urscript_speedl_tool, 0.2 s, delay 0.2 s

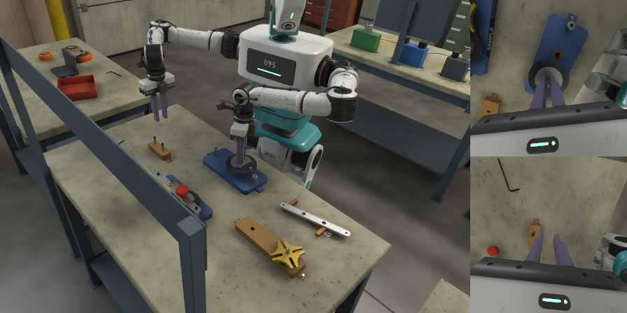R -270 733 1205, 0 100 0, 74 0 68, 27. L 48 777 1002, 1 100 0, 29 0 96, 11. Base. Camera 862, 2 61 79, 100 -3 0

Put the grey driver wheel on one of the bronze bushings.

speedl(in_tool([0.000, 0.000, 0.000, 0.00, 0.00, 0.00]), a=5) # right
rq_move(202) # right
speedl(in_tool([-0.001, -0.001, 0.024, 0.00, 0.00, 0.00]), a=5) # left
rq_move(255) # left
set_base([0.000, 0.000, 0.00])
